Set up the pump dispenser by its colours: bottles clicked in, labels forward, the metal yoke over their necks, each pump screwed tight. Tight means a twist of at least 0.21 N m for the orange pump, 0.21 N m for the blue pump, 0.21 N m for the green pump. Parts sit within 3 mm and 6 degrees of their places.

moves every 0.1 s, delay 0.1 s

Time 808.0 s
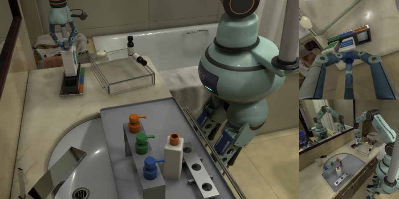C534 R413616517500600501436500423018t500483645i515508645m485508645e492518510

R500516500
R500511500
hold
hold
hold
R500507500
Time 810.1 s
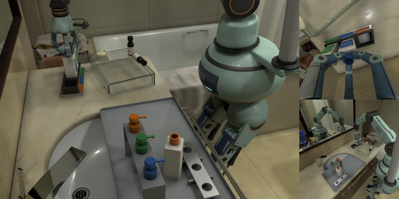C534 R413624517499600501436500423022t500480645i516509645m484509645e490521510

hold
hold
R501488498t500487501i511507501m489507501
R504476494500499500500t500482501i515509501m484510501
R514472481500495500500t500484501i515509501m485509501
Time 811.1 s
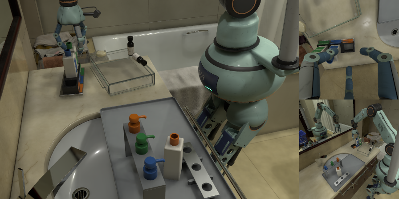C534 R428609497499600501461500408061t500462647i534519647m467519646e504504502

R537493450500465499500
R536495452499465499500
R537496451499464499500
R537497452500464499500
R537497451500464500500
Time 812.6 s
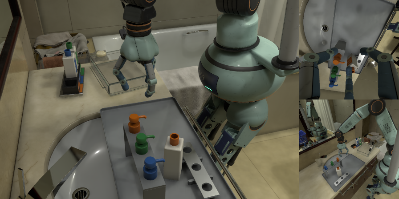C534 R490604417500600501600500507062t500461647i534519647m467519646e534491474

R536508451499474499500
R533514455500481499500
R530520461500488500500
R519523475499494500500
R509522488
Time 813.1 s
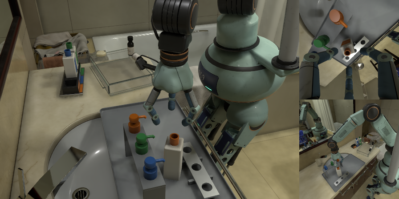C534 R508611394499600501590500544062t500461647i534519647m467519646e538498459

R502513496
R500504499
hold
R500500501
hold
hold
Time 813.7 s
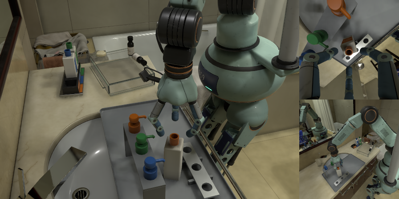C534 R509616392500600500590500544062t500461647i534519647m467519646e537500455

R499509500t500512500i489494500m510495501
R499518500
R499521500t500512500i489494500m510494500
R500518500t500512500i489494500m511493500
R500512500t500510500
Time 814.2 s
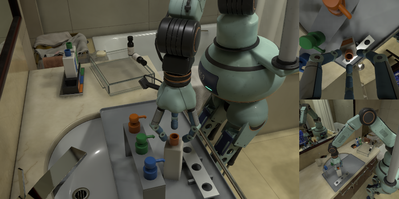C534 R509622392500600500590500544040t500472647i524514647m475515647e536503453

R500506500t500504499i494497498m506496498
Rt500504500i496497500m504498500
Rt500504499i495497498m506497498
Rt500509497i489494495m511494495
Rt500513494i484491491m516491491
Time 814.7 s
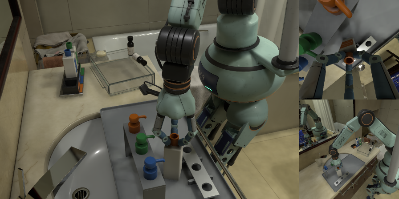C534 R509625392500600500590500544021t500482647i516509647m484509647e535505451

hold
hold
hold
R500487500
R500471500
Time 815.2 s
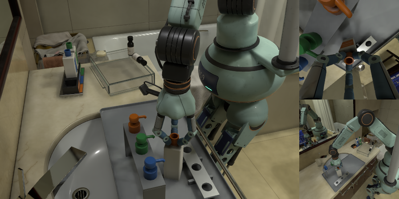C534 R509625392500600500590500544018t500483646i515509646m485508646e535505451

R500456501500501500500
R499446503500504500500
R496440506500510500500
R492441509501515499500
R486442515501522499500
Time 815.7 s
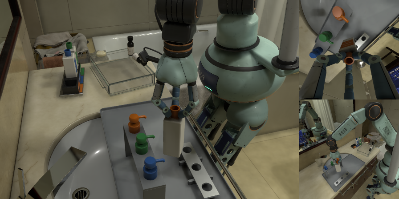C534 R508601393499600499593501537018t500483646i515509646m485508646e540495462

R481447522500528500500
R474456531500532500500
R467468539501533500500
R462481544501534500500
R460494546501534500500
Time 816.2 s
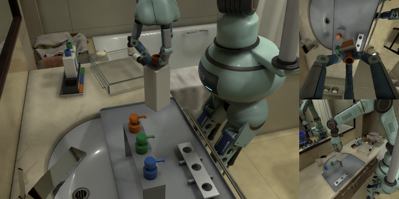C534 R496575407500600499599500486018t500483646i515509646m485508646e542487477

R459504547501535500500
R461511545500534500500
R461517546500534500500
R462520545501534501500
R462523545501535501500
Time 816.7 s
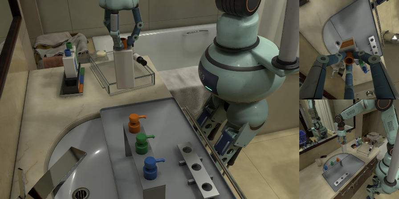C534 R474577432500600499570499428018t500483646i515509646m485508646e537486485

R463523543501533500500
R463523543501533500500
R463523543501534501500
R462523544501534501500
R463522543501533501500
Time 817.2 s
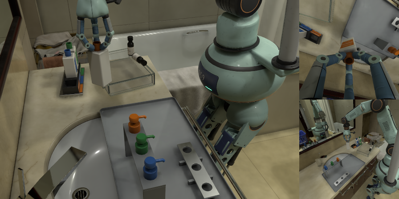C534 R453590457500600500510500401018t500483646i515509646m485508646e525490489

R463523543500533500500
R462523543500533500500
R462523545501530501500
R463522544501524501500
R464522542500518501500
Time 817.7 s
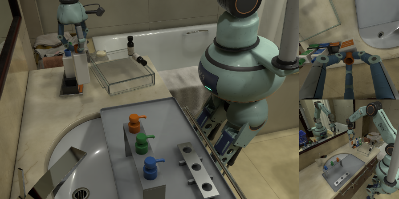C534 R432602481501600500451501413018t500483646i515509646m485508646e508501495

R466521539500513501500
R473517531501507501500
R482511521
R491505510
hold
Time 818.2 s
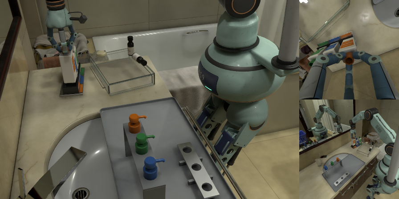C534 R416612500501600501434501425018t500483646i515509646m485508646e495514502

hold
Ri486490492
R500500500
R500504500500498500500
R500509500501496499500
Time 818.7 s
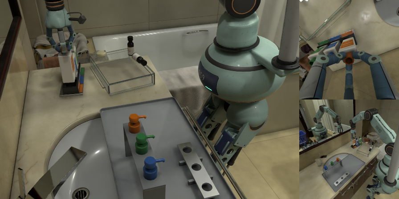C534 R415613500500600501434501425018t500483646i515508646m485508646e495515502

R500511499
R500511499500499500500
R500514500
R500516501
R500511500
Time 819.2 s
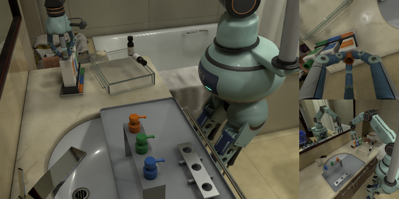C534 R415619500501600501437502423018t500483646i515508646m485508646e493517502

hold
hold
hold
R500506501
R500513501
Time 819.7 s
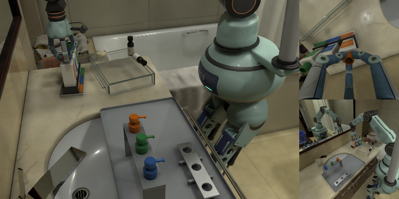C534 R415622500501600501437501423018t500483646i515508646m485508646e492519502

R500516500
R501517499
R501517500i485492492
hold
hold
R500508500t500508497i489494495m511494495
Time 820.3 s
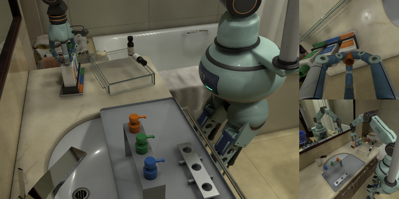C534 R416624500500600502437501423017t500484645i515509645m486509645e491520502

R500501500500500500500t500503499i496498499m504498499
R500500500t500499500i501500500m499500500
Rt500497500i502501500m497501500
R500501500t500496500i503502500m497502500
hold
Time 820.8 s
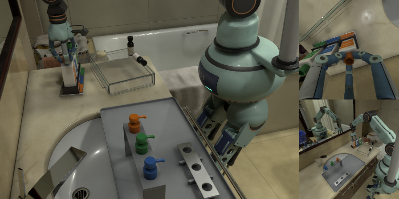C534 R416624500500600502437501423021t500482646i516509645m484509645e492519502

Ri502501500
R502494498t500489500i511506500m490506500
R505483495t500476501i521512501m479512501
R513474487500501500500t500473501i524514501m476514501
R524470475500502500500
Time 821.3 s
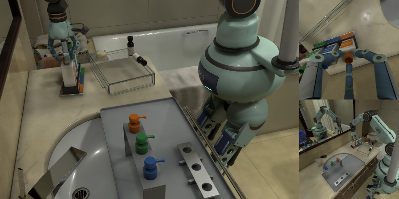C534 R416621499500600502437501422044t500469646i526515646m474515646e493517501

R533473465500503500500m490506500
R538479460500504500500t500497500
R540484457500505499500i502501500m498501500
R540489457499506499500t500499500
R541492457499507499500
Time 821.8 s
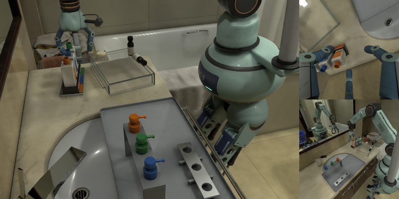C534 R434608481499600502432501427084t500450647i543525646m457525647e509501494

R542494456500508499500
R541495456500508499500
R541496455499507499500
R542497456499507499500
R542498456499507500500
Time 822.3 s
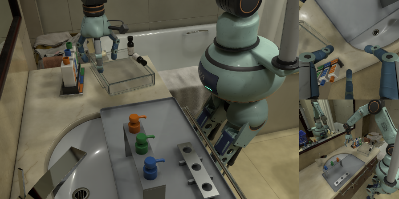C534 R457604457500600502422501437085t500449647i544525646m456525647e523492487

R542499455499507500500
R542498455499508499500
R542498455499508499500
R542499455499507499500
R541501456499507499500
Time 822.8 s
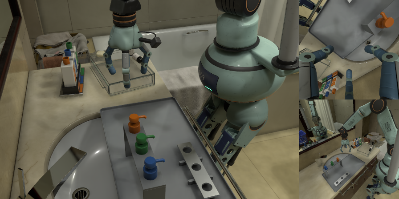C534 R481603433499600501414500449085t500449647i544525646m456525647e533489480

R541504456499507499500
R541507455499507499500
R540511456500507500500
R540517457500508500500
R538523460499507499500
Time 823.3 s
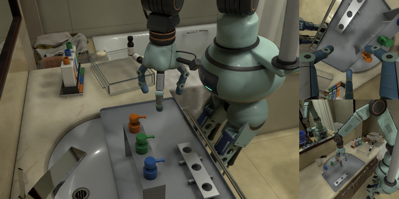C534 R504606409499600501408500461085t500449647i544525646m456525647e539491469

R535531463499507499500
R530540467499506500500
R523547474499504500500
R516551482499503500500
R509546490
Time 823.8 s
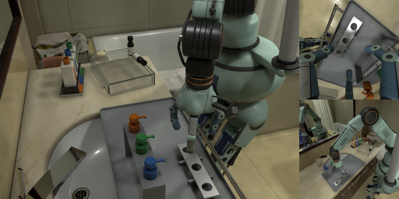C534 R522625390500600501404500472085t500449647i544525646m456525647e541503450

R504536496
R501522499
R499509500
hold
R500500500
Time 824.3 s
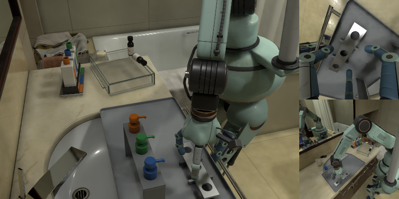C534 R524641387500600501404500474085t500449647i544525646m456525647e540512442

hold
R500506500t500505500i496497500m504497500
R500517501
R499523501t500505500i496497500
R499524501500501500500t500505500i496498500m504498500
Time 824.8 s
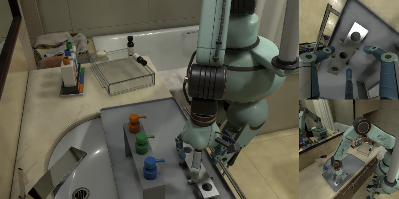C534 R524646388500600501404500473078t500453647i541523646m459523647e539514440

R500519500t500505500i496498500m504498500
R500510500t500505500i496498500m505498500
R500504500t500505500i496498500m504498500
Rt500505500i496498500m505497500
R500500500t500505500i496498500m505497500
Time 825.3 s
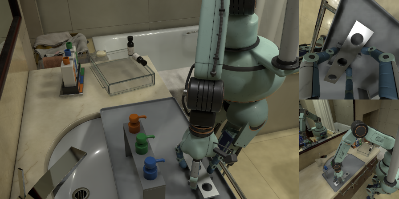C534 R524652388500600500403500474065t500460647i536521647m464521647e538520437

Rt500505500i496498500
Rt500502500i496498500m505497500
Rt500500499i496497500m500499500
Ri496497500
Ri496497500
Ri499499500m502498499
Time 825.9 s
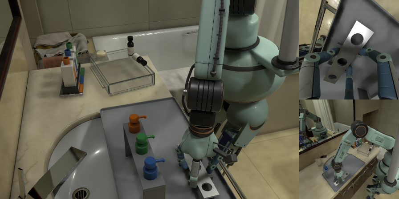C534 R524652388500600500403500474058t500462646i530518647m468519647e538520437

Rt500506499i495496498m508495498
Rt500511498i490493496m513493496
Rt500513497i487492495m514492496
Rt500513497i490492496m509492497
Rt500514496i492491497m506491497
Ri494491498m504491498
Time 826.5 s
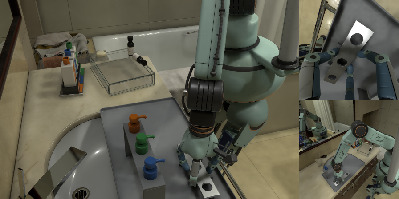C534 R524653388500600500403500474047t500464646i524517645m477517645e538520437

R500493500t500513497m504490498
R500481501
R499465502i496490497m504490497
R496450504
R492444509
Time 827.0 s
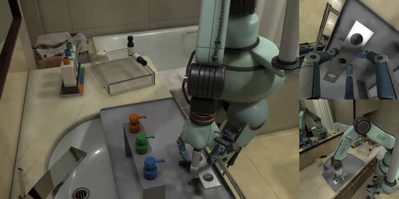C534 R524641388500600500403500474047t500463647i523516645m476515645e539514441

R487443515t500514496i497490498m503491498
R481447521500501499500
R475452528
R470460535501502500500i498490498m502490498
R466469538
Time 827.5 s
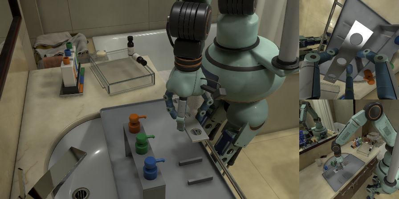C534 R514613399500600499403500475047t500462647i524515645m476515645e540496460

R462477541501501500500
R460483545501501500500
R460491546501502500500
R459496546
R458499546501501500500
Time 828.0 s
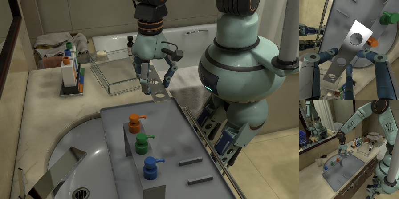C534 R492603423500600499402500478047t500462647i524515645m475515646e537489476

R459502545501501501500
R458504546501502501500
R458505546
R458505547501501500500
R458505547501501501500
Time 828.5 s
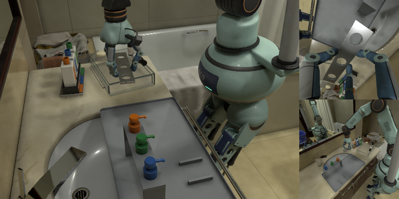C534 R470604448501600500402501480047t500462647i524515645m475515646e530489485

R459505546501502501500
R459506546
R459506545
R459505545501501501500t500515496m501491498
R458506547501502501500
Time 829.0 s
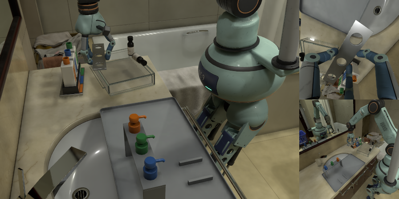C534 R447607473501600500402501483047t500462647i524515645m475515646e517495491

R459506546
R459507545500501500500
R459508545
R460510544501501501500
R461511543
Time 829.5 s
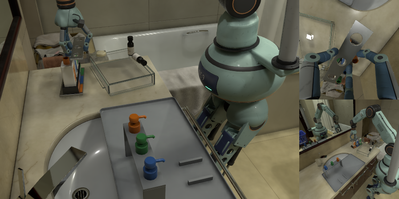C534 R424611498501600500401501485047t500462647i524515645m475514646e502506501

R469513536
R479514525
R488510513
hold
R499500500
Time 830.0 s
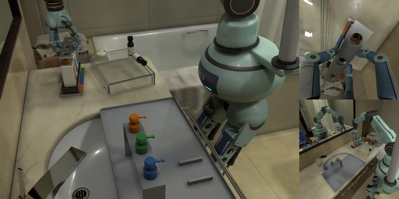C534 R411617513500600500401500485047t500462647i524515645m475515646e491520508

hold
hold
R499503499501500500500
R499506499501500499500
R499506499
